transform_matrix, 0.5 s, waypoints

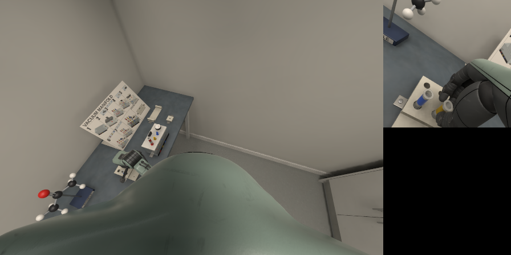R 278 434 930, 0 5 -100, 31 95 5, 17, tips 20 37 149, 31 75 150, 8 72 150, -13 48 79. Base. Camera 98 6 1749, 52 5 -86, 9 -100 0
matrix: -0.950 0.312 -0.001 0.278 0.311 0.949 0.053 0.434 0.017 0.050 -0.999 0.930; gripper: 0.017; thumb: 0.020 0.037 0.149; index: 0.031 0.075 0.150; middle: 0.008 0.072 0.150; ring: -0.013 0.048 0.079
base: 0.000 0.000 0.000

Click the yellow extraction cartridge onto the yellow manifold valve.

gripper: 0.006; thumb: 0.019 0.039 0.149; index: 0.031 0.065 0.150; middle: 0.008 0.067 0.150
